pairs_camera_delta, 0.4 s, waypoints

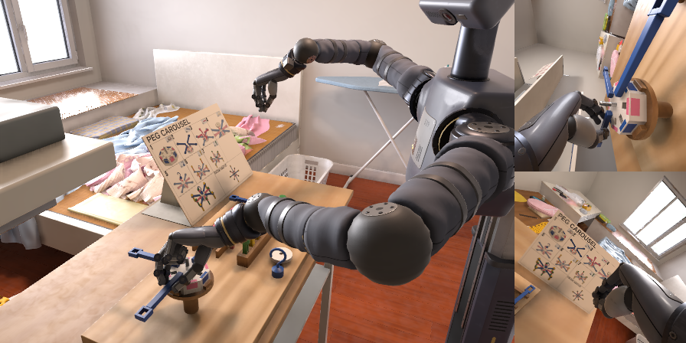R 15 -203 1269, -13 88 45, -93 -27 26, 0, tips 14 39 123, 21 48 125, 4 50 125, -12 51 122, -28 53 109. L -164 211 763, -45 88 -15, 86 39 -32, 14, tips 15 -33 125, 24 -63 126, 6 -61 125, -10 -43 56, -22 -42 51. Base. Camera 1486, 0 -91 -41

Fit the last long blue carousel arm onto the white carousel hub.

R: position x=+0 y=+0 z=+0 thumb thumb_x=+0 thumb_y=+3 thumb_z=-1 index index_x=+1 index_y=+2 index_z=+0 middle middle_x=+0 middle_y=+0 middle_z=+0 ring ring_x=+0 ring_y=+1 ring_z=+0 little little_x=+0 little_y=+0 little_z=+0 | L: position x=+0 y=-12 z=-5 grip=+2 thumb thumb_x=+0 thumb_y=+2 thumb_z=+0 index index_x=+0 index_y=+1 index_z=+0 middle middle_x=+0 middle_y=-1 middle_z=+0 ring ring_x=+0 ring_y=+3 ring_z=+8 little little_x=+1 little_y=+2 little_z=+7 | base forward=+0 left=+0 turn_left=+0.0
